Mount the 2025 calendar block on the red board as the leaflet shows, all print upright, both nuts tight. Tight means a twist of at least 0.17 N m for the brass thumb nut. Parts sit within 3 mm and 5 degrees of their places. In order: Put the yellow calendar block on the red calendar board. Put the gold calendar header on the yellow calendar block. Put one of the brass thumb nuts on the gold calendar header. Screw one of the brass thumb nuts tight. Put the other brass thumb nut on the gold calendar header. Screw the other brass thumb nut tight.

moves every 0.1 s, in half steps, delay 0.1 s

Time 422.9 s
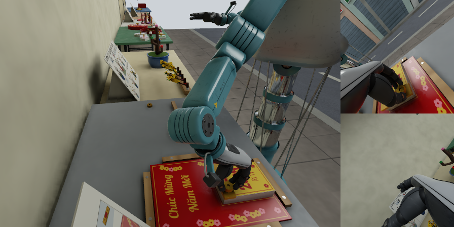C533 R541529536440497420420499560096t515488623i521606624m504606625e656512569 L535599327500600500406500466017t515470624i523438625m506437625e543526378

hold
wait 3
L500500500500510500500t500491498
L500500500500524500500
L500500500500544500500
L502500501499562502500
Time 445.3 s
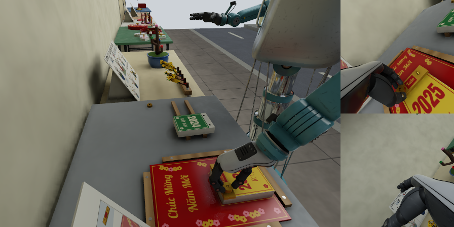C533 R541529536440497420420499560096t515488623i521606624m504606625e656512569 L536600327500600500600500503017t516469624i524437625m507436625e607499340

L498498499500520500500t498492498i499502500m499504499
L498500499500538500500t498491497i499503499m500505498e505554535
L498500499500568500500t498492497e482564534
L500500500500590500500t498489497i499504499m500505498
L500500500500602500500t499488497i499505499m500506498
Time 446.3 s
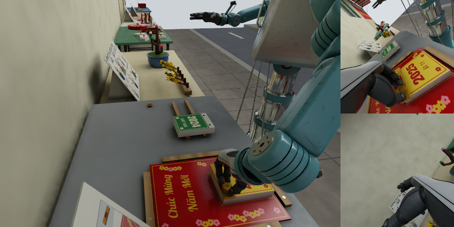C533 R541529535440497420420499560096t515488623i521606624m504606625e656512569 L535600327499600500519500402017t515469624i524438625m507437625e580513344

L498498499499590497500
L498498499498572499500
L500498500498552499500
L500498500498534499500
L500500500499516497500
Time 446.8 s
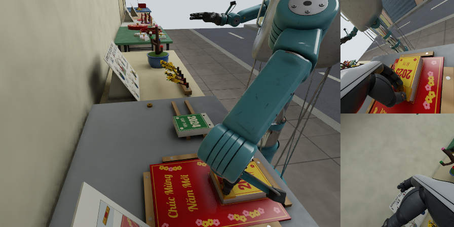C533 R541529535440497420420499560096t515488623i521606624m504606625e656512569 L535600327499600500454500411017t516469624i524438625m507437625e559512349

Lt499491498i499502500m499504499
Lt499492498i499501500
hold
Lt499495499m500502499
L500500500500496500500t500499500i500501500m500501500
L500498500500490500500t500501500i500499500m501499500
L500498500500480500500t500501500i500498500m500498500
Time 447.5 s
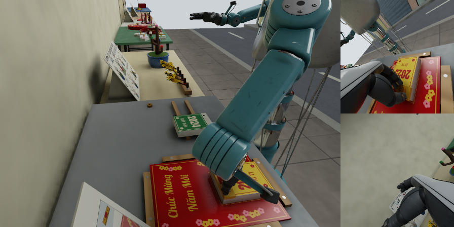C533 R541529536440497420420499560096t515488623i521606624m504606625e656512569 L535600327500600501451501413018t515470624i523437625m506436625e557513350

L500500500499464502500t500502500i500497500m500498500
L500500500500444500500t500502500i500497500m500498500
L502500501500426500500t500506500i500494500m500494500
L502502501500410500500t500506500e596500475
L503500499500398500500i500496500
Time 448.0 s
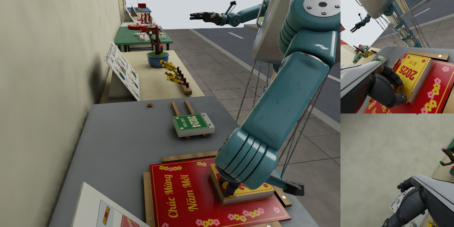C533 R541529536440497420420499560096t515488623i521606624m504606625e656512569 L535599327500600500491500400026t515473624i523432625m506432625e567513346

L503498499500394500500
L501498498499394502500t500501500
L500500500499392502500t500501500e618500514
L500500500501396503500
L502500501501406503500
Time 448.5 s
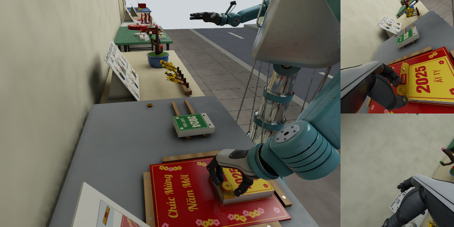C533 R541529536440497420420499560096t515488623i521606624m504606625e656512569 L535599327501600500577499436035t515478624i523428625m506428625e598513345

L502500501499414502500
L501500503499428502500
L498500503499444502500e520474492
L498500503502452501500
L497500505501454503500
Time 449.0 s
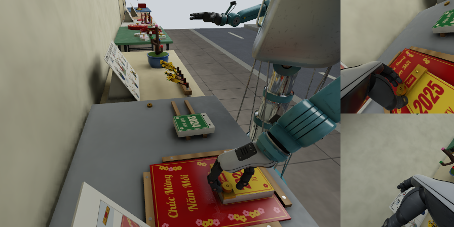C533 R541529536440497420420499560096t515488623i521606624m504606625e656512569 L536599327501600499600499504035t515478624i523428625m506428625e612508346

L498500503501448503500
L500500500500434500500
L501500498498420499500
L501502498498408499500
L503504499499398497500e442588622
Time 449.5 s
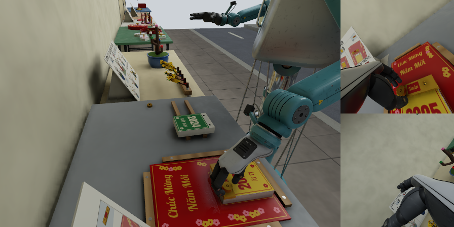C533 R541529535440497420420499560096t515488623i521606624m504606625e656512569 L535599327499600500583500556035t515478624i523428625m506428625e618527368

L502502501499394497500e427562588
L500500500498392499500
L498500499498392499500e390538564
L499502502499392497500
L497500501499392497500
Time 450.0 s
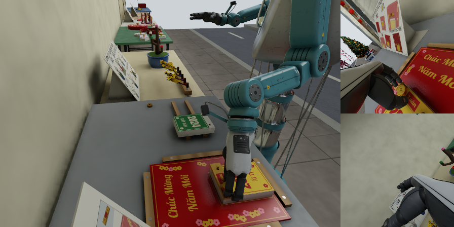C533 R541529536440497420420499560096t515488623i521606624m504606625e656512569 L535599327499600501500499600035t515478624i523428625m506428625e597544393

L497500501499394497500
L496500499499394497500
L497500498501394498500
L498498499501394498500
L497498501501394498500
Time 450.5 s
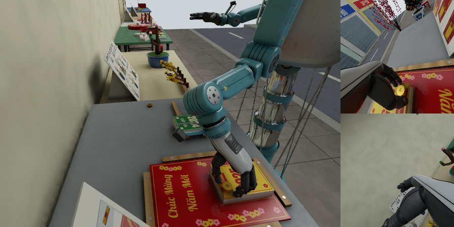C533 R541529536440497420420499560096t515488623i521606624m504606625e656512569 L535599327499600500416499555035t515478624i523428625m506428625e564542394

L497498501501404498500
L497498501501418498500
L498498499500438500500
L500498500500456500500
L500500500500476500500
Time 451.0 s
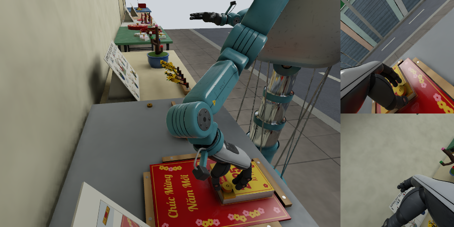C533 R541529535440497420420499560096t515488623i521606624m504606625e656512569 L535599327500600500403500477035t515478624i523428625m506428625e546530380

hold
L500500500500498500500
hold
Lt500499500i500501500m500501500
Lt500493500i500507500m500507500
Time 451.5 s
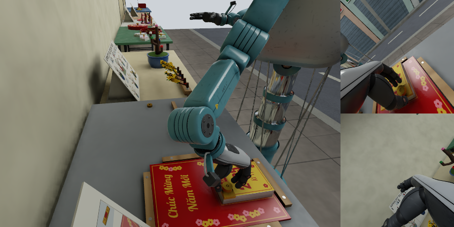C533 R541529536440497420420499560096t515488623i521606624m504606625e656512569 L535599327500600500406500466035t515478624i523428625m506428625e546528377

Lt500488500i500512500m500512500
Lt500497500i500501500m500501500
Li500501500m500501500
Lt500500499i500502500m500501500
Lt501493499i500506499m500506499
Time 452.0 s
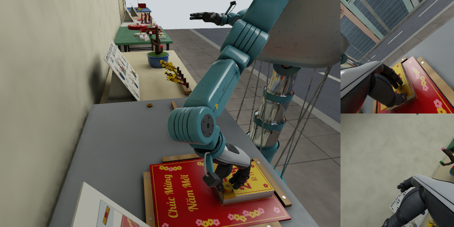C533 R541529536440497420420499560096t515488623i521606624m504606625e656512569 L535599327500600500406500466023t515472624i524434626m506434625e546528377

Lt501488497i499508498m500507498
Lt501485496i499507498m500507497
L500500500500508500500
L500500500500520500500m500507497
L500500500500538500500i499507498
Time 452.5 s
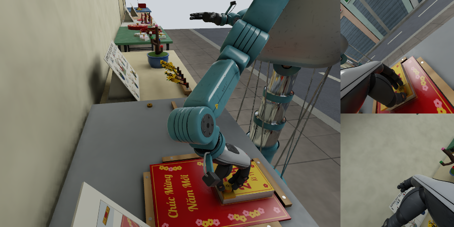C533 R541529535440497420420499560096t515488623i521606624m504606625e656512569 L535599327500600500405500468017t515470624i524439625m506437625e546528377

L500500500500554500500
L500500500500576500500
L500502500500596500500
L500502500500606500500
L500500500500608500500
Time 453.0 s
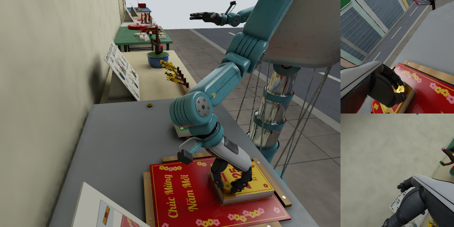C533 R541529536440497420420499560096t515488623i521606624m504606625e656512569 L535599327500600500404500526016t516470624i524439625m507437625e555538390

L500500500500608500500
L500502500500608500500
L500502500500608500500e626510495
L501500498499608502500e639494461
L501500498501608503500e638474434
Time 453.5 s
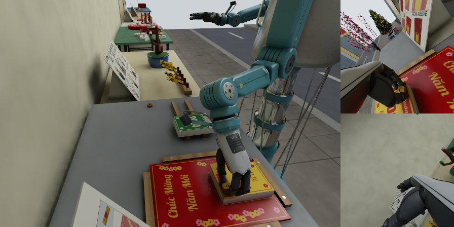C533 R541529536440497420420499560096t515488623i521606624m504606625e656512569 L535599327501600500471500596016t516469624i524439625m507437625e584545397

L501500498502608501500
L501500498502608501500
L501500498502608501500e585418381
L501500498502602501500
L501500498503596502500e521388360
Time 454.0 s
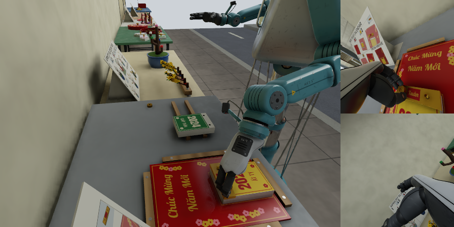C533 R541529536440497420420499560096t515488623i521606624m504606625e656512569 L535599327501600499566500575016t516469624i524439625m507437625e615533375

L501500498503580502500
L501500496502550501500
L499500497500528500500
L499500497500520500500
L498500499503518499500
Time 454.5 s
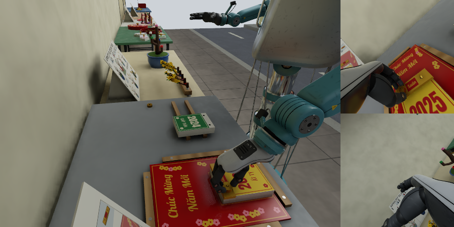C533 R541529536440497420420499560096t515488623i521606624m504606625e656512569 L535600328500600500597500524016t516469624i524439625m507437625e614509348

L498500499501518498500e455448456
L502500497498518499500e466468472
L502500497500518500500e487490491
L499500497500518500500
L497500501500520500500
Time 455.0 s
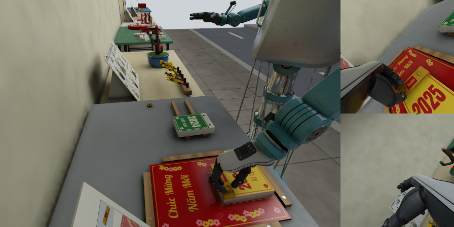C533 R541529536440497420420499560096t515488623i521606624m504606625e656512569 L535600327500600500600500507016t516469624i524439625m507438625e606499339

L498500499500520500500
L498500499500526500500
L498500499500554500500e494558534
L500500500500582500500
L502502501502596501500t498487496i499506498m499506498
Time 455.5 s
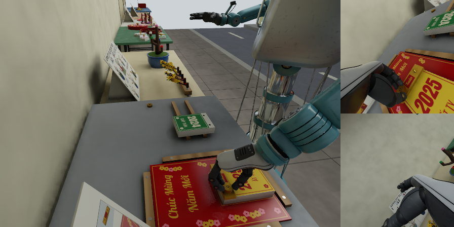C533 R541529536440497420420499560096t515488623i521606624m504606625e656512569 L535599327501600499598499478016t516470624i524439625m507438625e609510346

L500502500500604500500
L499502502500608500500
L497502501500610500500
L497502501498610499500
L497500501498608499500
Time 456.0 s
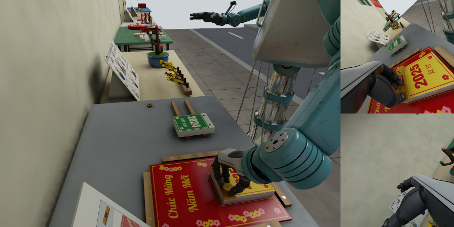C533 R541529535440497420420499560096t515488623i521606624m504606625e656512569 L536600327499600500538501408016t515470624i524440625m506438625e583513344

L498500499499596497500
L497498498499582497500
L497498498498562499500
L497500501498544499500
L498500499498526499500
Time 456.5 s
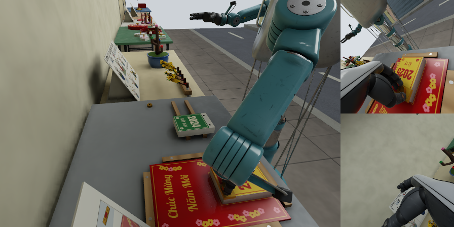C533 R541529536440497420420499560096t515488623i521606624m504606625e656512569 L535600327500600501460501408016t515469624i524439625m506437625e558512349

hold
hold
hold
L498500499497496501500t500489497i499505499m500506498
L498500499498492499500t500496499i500502499m500503499
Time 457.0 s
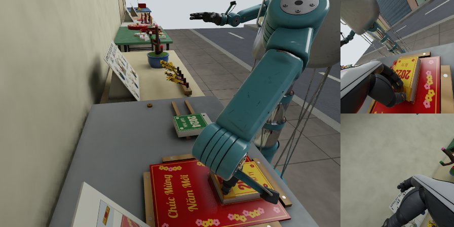C533 R541529536440497420420499560096t515488623i521606624m504606625e656512569 L535600327500600501450501413016t515469624i524439625m506437625e557512350

L500500500500482500500t500501500i500500499m500501500
L500502500500470500500t500502500i500499500m500499500
L500502500500452500500t500502500i500499500m500499500
L500502500500432500500t500502500i500498500m500498499
L500502500500414500500t500504500i499495500m500495499
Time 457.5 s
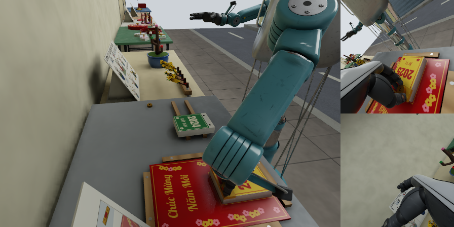C533 R541529536440497420420499560096t515488623i521606624m504606625e656512569 L535600327500600500472500404020t515471624i524437625m506435626e560513349

L502502501499400502500t500507501i500491500m500493500e619500469
L503500499499394502500t500505500i500492500
L503498499500392500500t500504500
L501500498502392501500
L502500501501396503500i499500500
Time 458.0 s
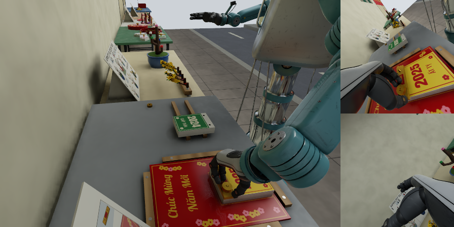C533 R541529536440497420420499560096t515488623i521606624m504606625e656512569 L535600327501600500558499419035t515477624i524428625m506428626e589513344

L502500501499404502500i500501500
L502500501499412502500i500501500
L501502503499424502500e542468495
L501502503499438502500e522470488
L499500504501450503500e519492503
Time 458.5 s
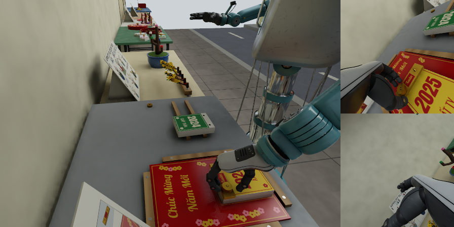C533 R541529536440497420420499560096t515488623i521606624m504606625e656512569 L536600327501600500600499491036t515478624i524428625m506428626e610509347

L498500506501454503500
L497498505502454501500
L497500501500440500500
L499502497500424500500
L501502498498412499500
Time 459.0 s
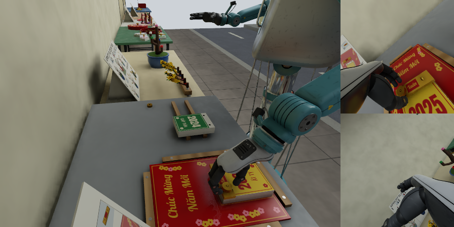C533 R541529535440497420420499560096t515488623i521606624m504606625e656512569 L535599328500600501593500538036t515478624i524428625m506428626e617519359

L503502499499404497500e450596632
L503502502499396497500e434568598
L500502500498392499500e418550575
L498500499497392498500
L499502502499392497500
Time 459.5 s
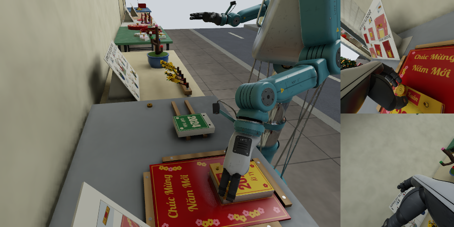C533 R541529536440497420420499560096t515488623i521606624m504606625e656512569 L535600327499600501528500596036t515478624i524428625m506428626e605541388

L497500501499394497500e377516533
L497500501499394497500
L498500499499392497500
L496500499499392497500
L496500499501400498500
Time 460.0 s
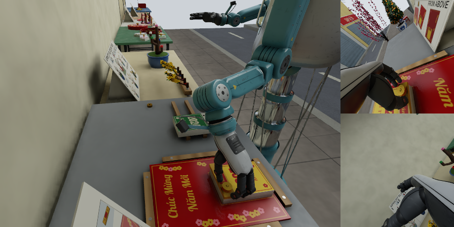C533 R541529535440497420420499560096t515488623i521606624m504606625e656512569 L535600327499600500434499575036t515478624i524428625m506428626e573544396

L497498501501412498500
L499498502501430498500
L500498500500450500500
L498500499500468500500
L498500499500484500500
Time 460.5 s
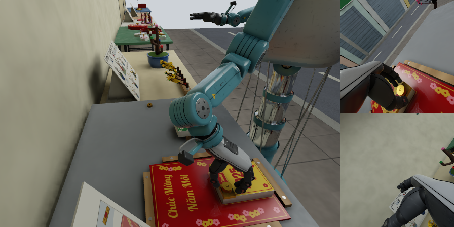C533 R541529535440497420420499560096t515488623i521606624m504606625e656512569 L535600327500600500401500511036t515478624i524428625m506428626e552536387

hold
hold
Lt500499500i500501500m500502499
Lt500494500i500507500m500508499
Lt500489500i500512500m500512500
Lt500489500
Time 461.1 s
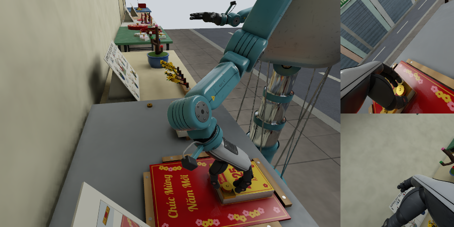C533 R541529536440497420420499560096t515488623i521606624m504606625e656512569 L535600327500600500400500504032t515477624i524430625m506430625e551534386

Lt501497500i499501500m500501500
Lt501492497i499502498m500502497
Lt502485495i498506497m500506496
Lt502483494i499508497m500508496
Li499509498m500508497
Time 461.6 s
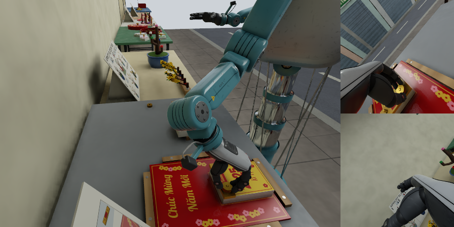C533 R541529536440497420420499560096t515488623i521606624m504606625e656512569 L535600327500600500400500504018t515469624i524437625m506437624e551534386

L500498500500510500500t502484495
L500498500500522500500
L500498500500538500500
L500498500500556500500
L500498500500576500500
